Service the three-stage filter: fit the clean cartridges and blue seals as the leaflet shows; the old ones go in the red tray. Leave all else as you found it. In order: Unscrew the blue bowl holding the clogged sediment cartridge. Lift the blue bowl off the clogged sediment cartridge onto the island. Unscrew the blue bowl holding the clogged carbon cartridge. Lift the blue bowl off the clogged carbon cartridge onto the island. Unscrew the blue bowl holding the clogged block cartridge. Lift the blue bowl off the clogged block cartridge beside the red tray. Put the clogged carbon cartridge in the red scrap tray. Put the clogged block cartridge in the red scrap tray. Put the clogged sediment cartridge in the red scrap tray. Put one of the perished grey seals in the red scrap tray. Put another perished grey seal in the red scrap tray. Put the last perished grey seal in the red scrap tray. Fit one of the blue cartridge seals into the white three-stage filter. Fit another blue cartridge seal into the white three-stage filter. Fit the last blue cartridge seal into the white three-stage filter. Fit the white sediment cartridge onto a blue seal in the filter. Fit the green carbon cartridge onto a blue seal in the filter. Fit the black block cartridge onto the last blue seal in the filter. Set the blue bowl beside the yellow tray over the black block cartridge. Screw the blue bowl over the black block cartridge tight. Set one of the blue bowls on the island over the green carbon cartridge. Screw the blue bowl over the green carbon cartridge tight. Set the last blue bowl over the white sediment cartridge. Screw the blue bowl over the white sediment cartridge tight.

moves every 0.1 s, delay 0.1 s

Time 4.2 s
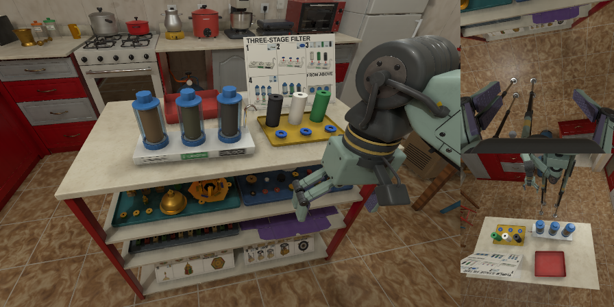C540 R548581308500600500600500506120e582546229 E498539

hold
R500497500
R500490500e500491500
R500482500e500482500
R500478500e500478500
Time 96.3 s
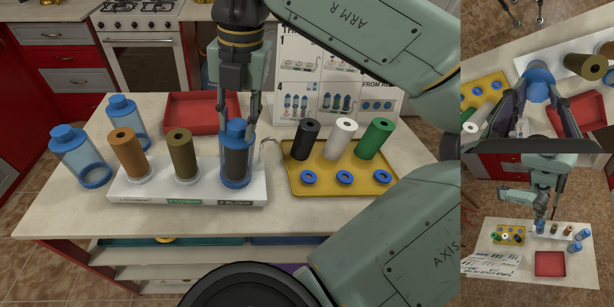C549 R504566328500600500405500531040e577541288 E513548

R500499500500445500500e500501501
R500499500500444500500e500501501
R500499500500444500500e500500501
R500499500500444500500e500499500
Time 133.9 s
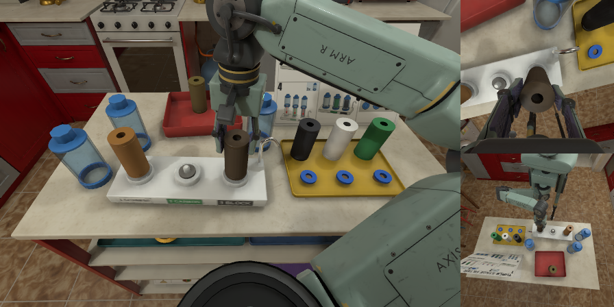C549 R504579327500600499597500474052e579543285 E513548

R500498500
R500490500
R499481501
R495478507
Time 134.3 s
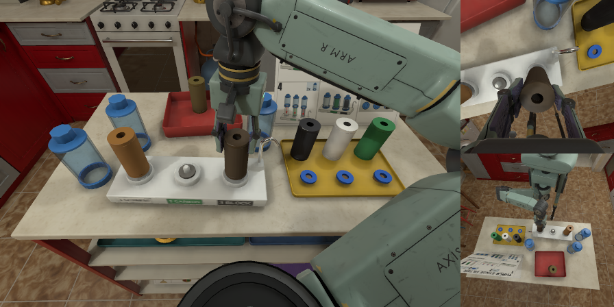C549 R504578327500600499597500474052e579543285 E513548

R490480516500501500500
R482487529500502500500
R475495539501503500500
R471500545501503500500
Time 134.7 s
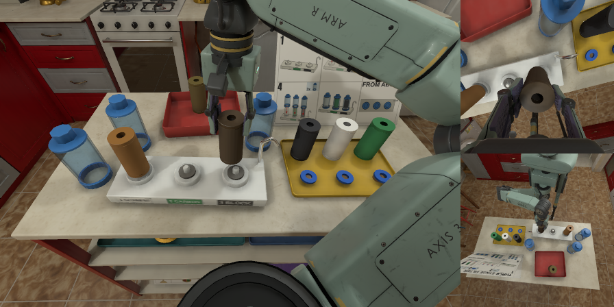C549 R499570334500600499596500473052e573538291 E513548

R471503545501502500500
R470504546501502500500
R470505545502503500500e465496529
R470505546502503500500e463498528
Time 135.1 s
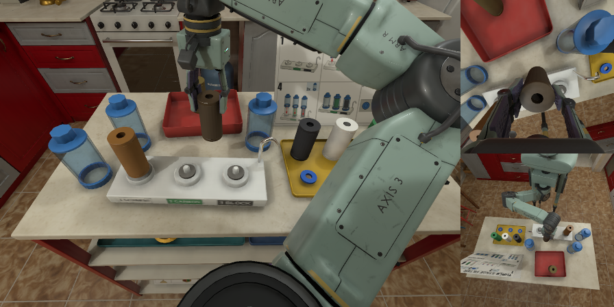C549 R486570353500600498595499469052e558535306 E513548

R470504547501503500500e460502529
R471505546501502501500e459505527
R470505547501502500500
R470505547502503500500
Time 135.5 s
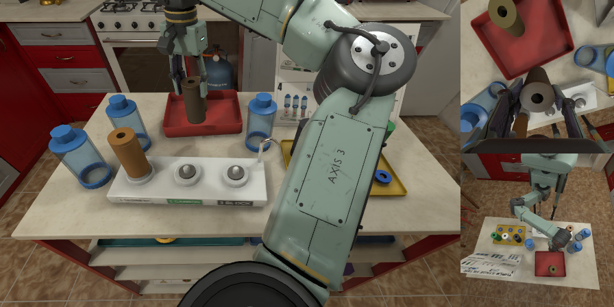C549 R474572373500600499594499465052e541536318 E513548

R471505545502503500500
R473506543502502500500
R475508539501502500500
R482510528
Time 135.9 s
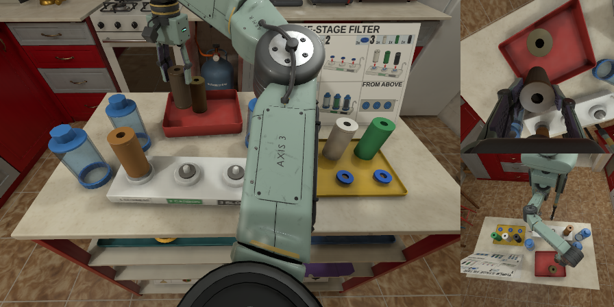C549 R461574392500600499592499462052e518540327 E513548

R489510518502501500500
R495506509
hold
R500500500500500500500
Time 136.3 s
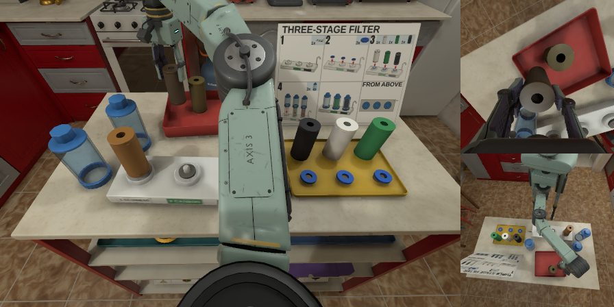C549 R456578400500600500592500460052e506543330 E513548

R500499500
hold
hold
R499506496
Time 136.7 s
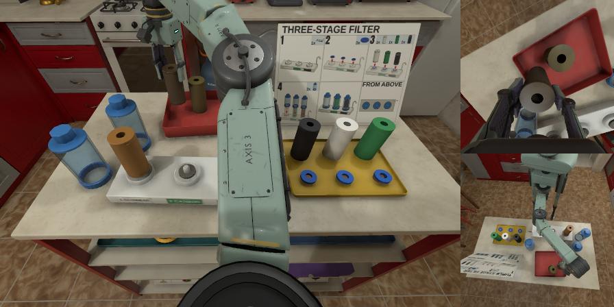C549 R455578401500600500592500460052e505543330 E513548

R499513494
R499521496
R500524498
R500520500
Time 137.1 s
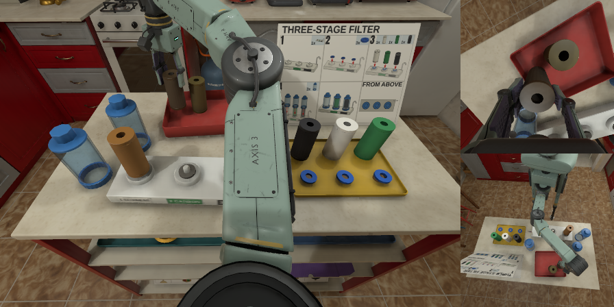C549 R455584399500600500592500460052e509545331 E513548

R500514500
R500510500
R500509499
R500505500
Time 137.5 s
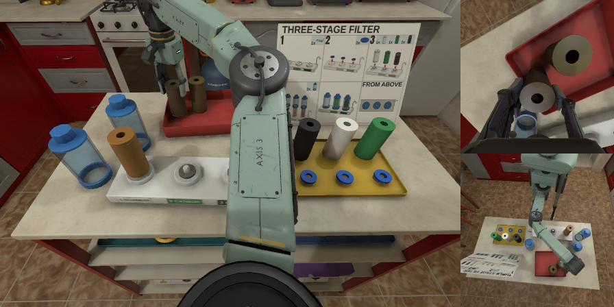C549 R455591399500600500592500460052e512548332 E513548

hold
R500500500
hold
R500501500500500500516
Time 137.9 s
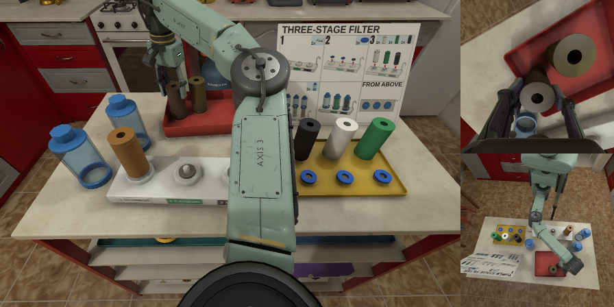C549 R455592399500600500592500460052e512549332 E513548

hold
R500500500
hold
hold
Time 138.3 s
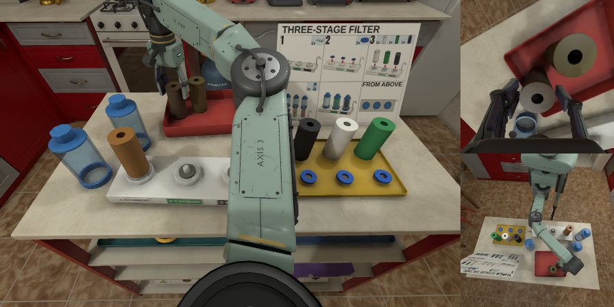C549 R455592399500600500592500460068e512549332 E513548

hold
R500498500
R500490500
R500480499
R499472497
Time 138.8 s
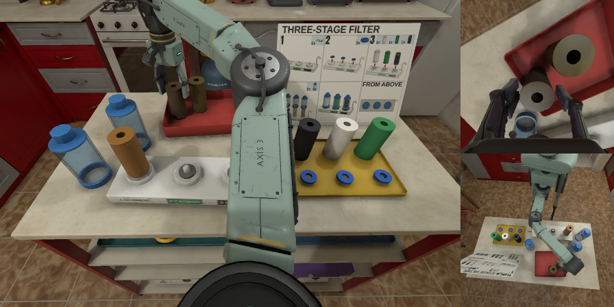C549 R455591399500600500592500460068e512548331 E513548

R498470492
R496471479
R495474464
R493479455
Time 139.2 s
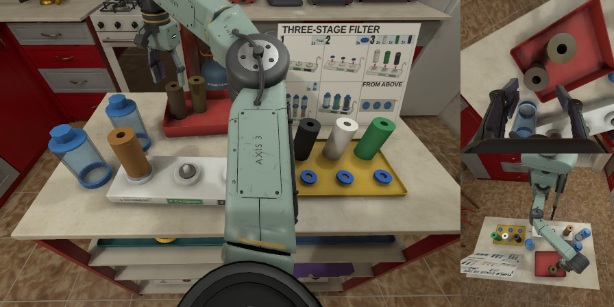C549 R454578394500600500592500460068e512542329 E513548

R492483450
R491486448
R491486447
R491488447
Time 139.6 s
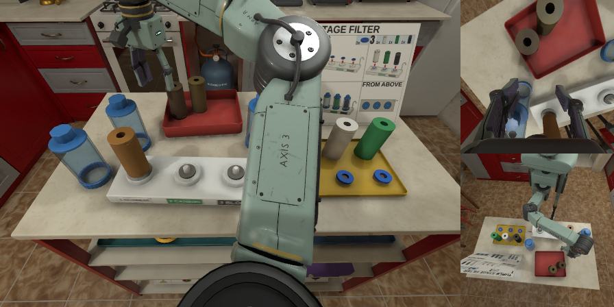C549 R451571374500600501592500460068e522535324 E513548

R491488447e513497495
R491489447
R492491448
R491493449e504498497
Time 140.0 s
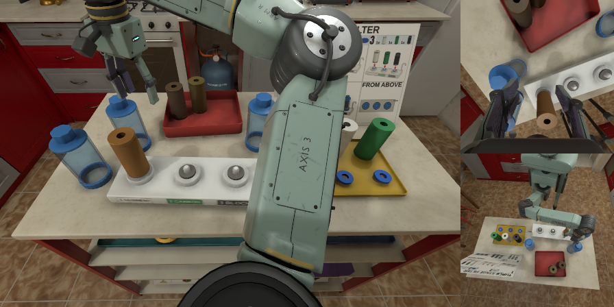C549 R448566354500600501592500460068e528532321 E513548

R491496451e501506503
R493502462
R496508474
R498510486
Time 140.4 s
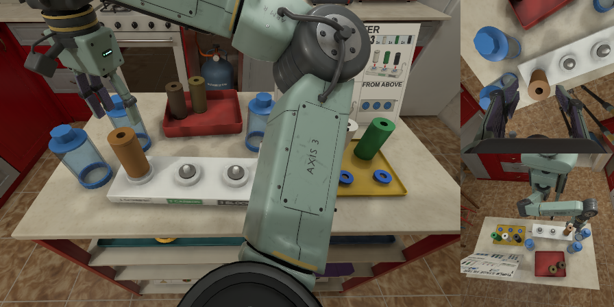C549 R444564332500600501592500460068e529532321 E513548

R499510495
R499507500
hold
hold
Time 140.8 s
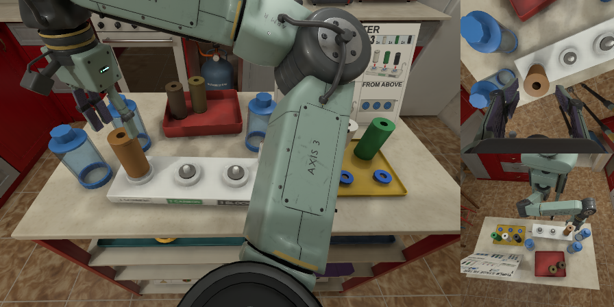C549 R444568328500600500592500460068e530533321 E513548

hold
R500508500
R499516501
R499520501
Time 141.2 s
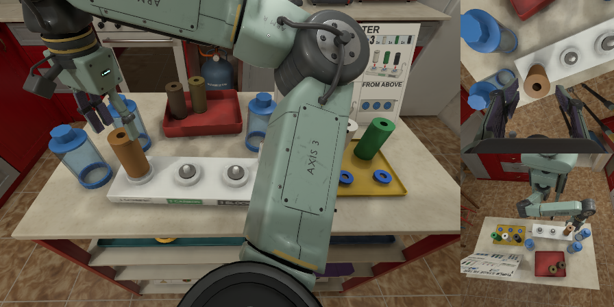C549 R444570329500600500592500460068e530533321 E513548

R499520500
R500517500
R500512500
R500507500
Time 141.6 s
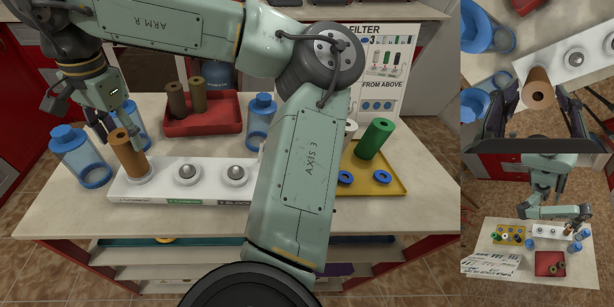C549 R443577329500600500592500460068e531537323 E513548

hold
hold
hold
R500500500500500500474
hold
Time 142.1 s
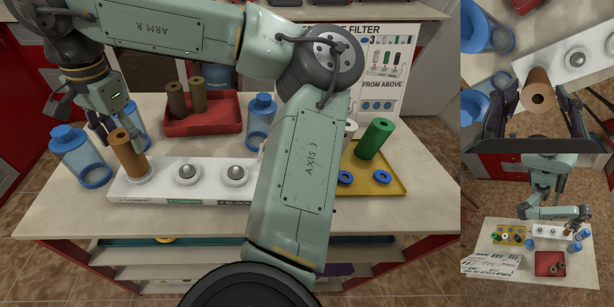C549 R443579329500600500592500460068e531538323 E513548

hold
hold
hold
hold
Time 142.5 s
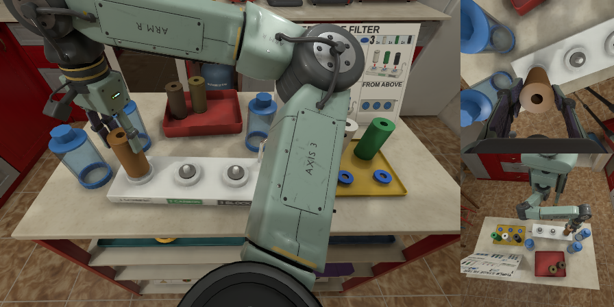C549 R443579329500600500592500460053e531538323 E513548

hold
hold
R500494500
R500484500
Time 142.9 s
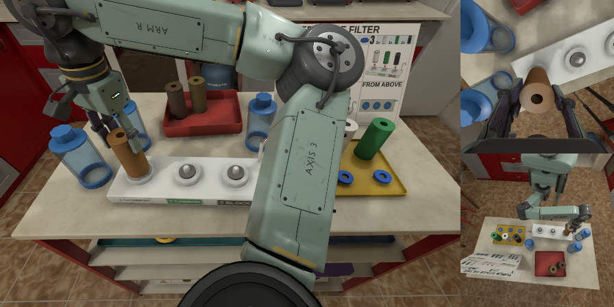C549 R444579329500600500592500460052e531538323 E513548

R502478505
R504479514
R507486527500499500500
R511494542
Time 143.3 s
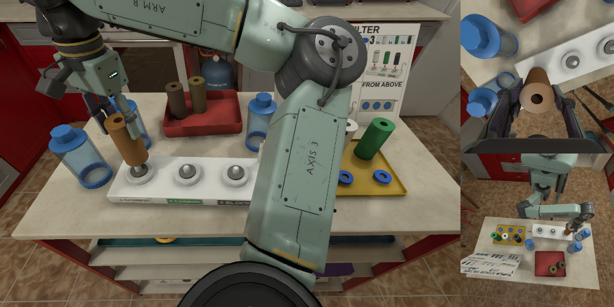C549 R445571333500600500592500460052e531535322 E513548

R514501551500498500500
R514506553
R514508554501499500500
R514508555501499500500
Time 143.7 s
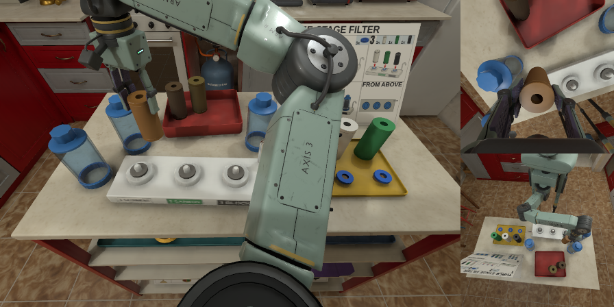C549 R449571351500600499593500462052e530539324 E513548

R514508553502498500500
R513509550
R511511541501499500500
R507513527
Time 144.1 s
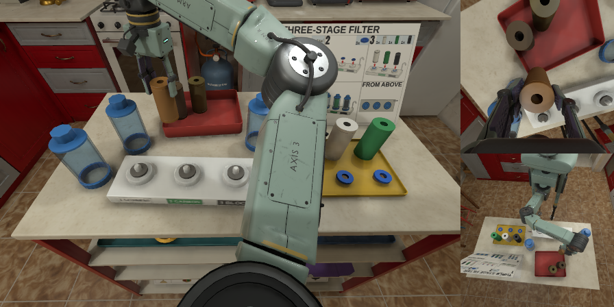C549 R455575376500600499593500464052e526543327 E513548

R504511513
R501505505
hold
hold
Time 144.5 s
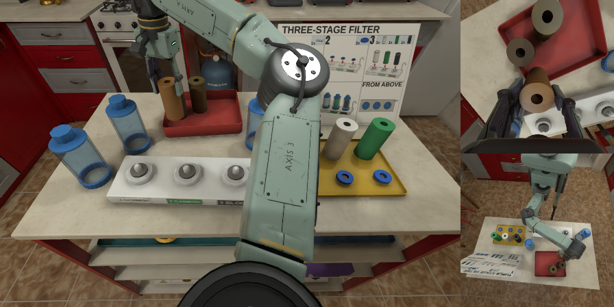C549 R457578381500600500593500464052e525546329 E513548

hold
hold
R500508500
R500517501
R500523502
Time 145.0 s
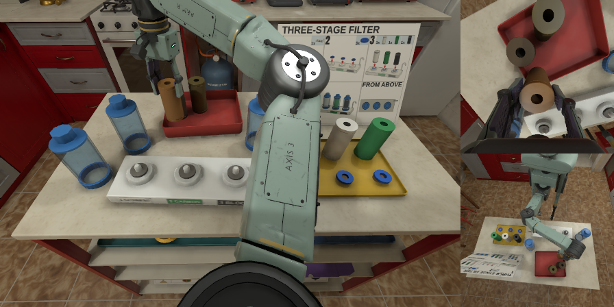C549 R457581381500600500593500464052e525546329 E513548

R500523501
R500519500
R501512499
R500509500
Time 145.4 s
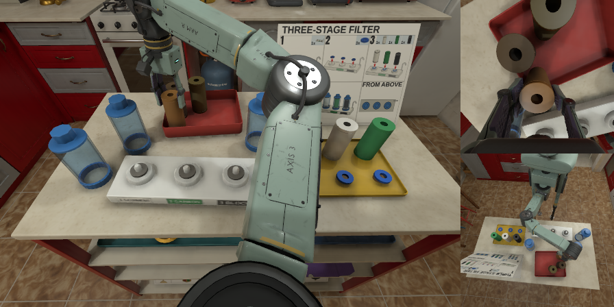C549 R457589382500600500593500464052e527551330 E513548

R500508500
R500505500
hold
R500500500
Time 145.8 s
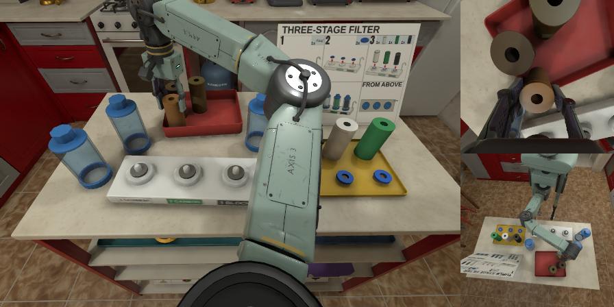C549 R457592382500600500593500464052e528552330 E513548

hold
R500500500500500500516
hold
hold
hold
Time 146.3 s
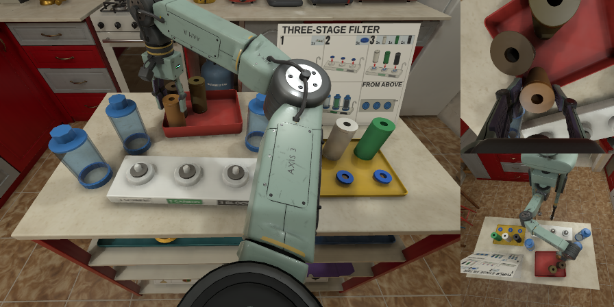C549 R457592382500600500593500464059e528552330 E513548

hold
hold
R500499500
R500490500
R500481499
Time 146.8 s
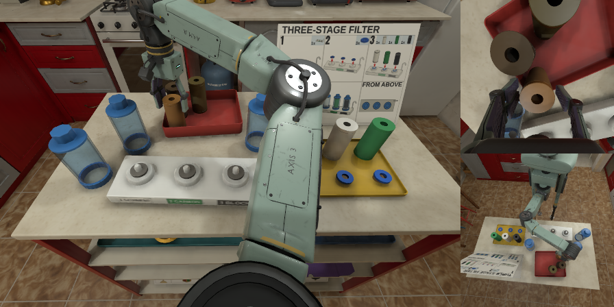C549 R457592382500600500593500464068e528552330 E513548

R500475498
R502474495
R506480483
R510489469
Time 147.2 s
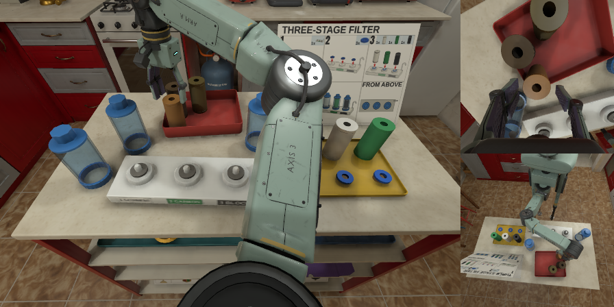C549 R457583381500600500593500464068e527548329 E513548

R512497459
R514502453
R515505450
R515507450
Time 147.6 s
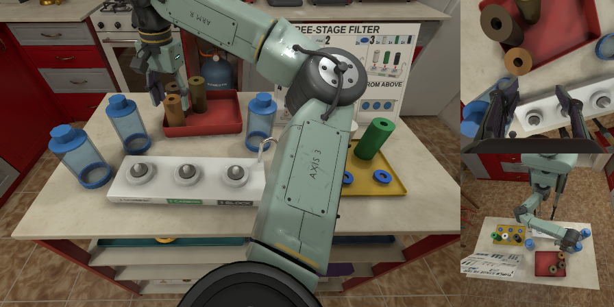C549 R462580364500600501593501464068e539546324 E513548

R515508451
R515509450
R515510452
R513512456
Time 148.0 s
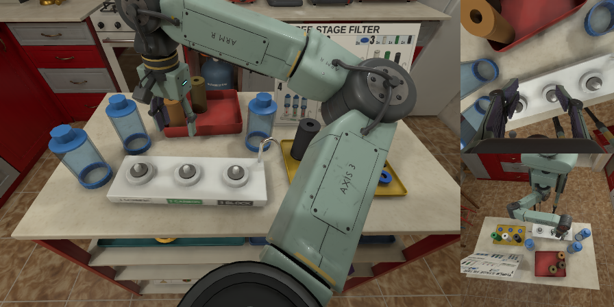C549 R468583346500600501593501464068e552547317 E513548

R510514466
R506515478
R503514489
R501511497
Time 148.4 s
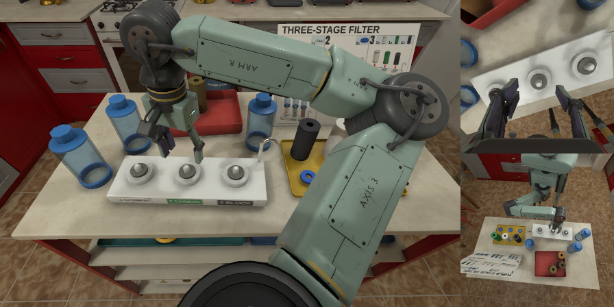C549 R473589329500600501593501464068e560549312 E513548

hold
R500502500
hold
hold
R500507500500500500486e502499498
